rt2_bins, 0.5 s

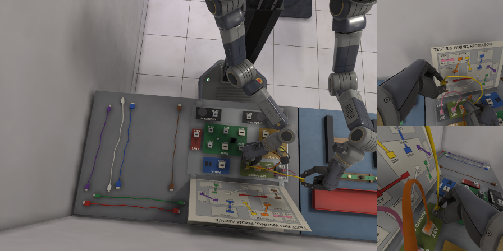R 591 -49 48, 47 -5 -88, 2 -100 7, 2, tips 17 34 124, 16 56 126, 7 45 63, -10 43 56, -22 42 51. L 657 109 254, 4 -59 -81, -100 -6 0, 3, tips 15 -33 124, 16 -58 126, 7 -46 62, -10 -43 56, -22 -42 51. Base. Camera 705 -313 1206, -24 0 -97, -3 100 1

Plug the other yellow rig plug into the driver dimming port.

0 129 128 134 128 128 128 255 127 108 137 124 149 140 128 128 128 128 128 128 128 128 128 128 128 128 128 128 128 255 128 128 128 128 128 128 128 128 128 128 128 128 128 128 128 128 128 128
